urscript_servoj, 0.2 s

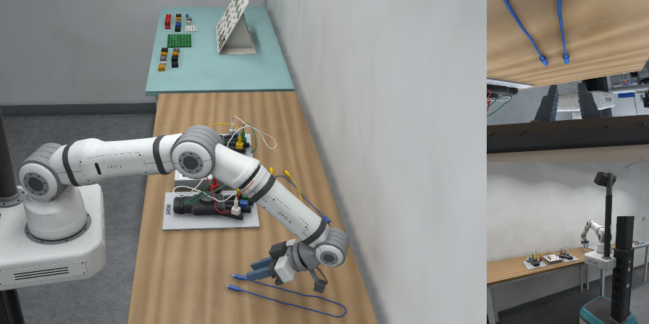R joints 27 68 60 5 107 4, 528 -220 79, -69 44 -57, -54 -84 0, 28. Torso joints 503. Base. Camera 247 -1302 1051, 19 84 -51, 98 -22 1
servoj([0.4732, 1.1877, 1.0533, 0.0806, 1.8616, 0.0740])
rq_move(191)
set_torso([0.503])
set_base([0.000, 0.000, 0.0000])

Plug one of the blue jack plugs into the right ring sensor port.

servoj([0.4726, 1.2291, 1.0357, 0.0785, 1.8321, 0.0684])
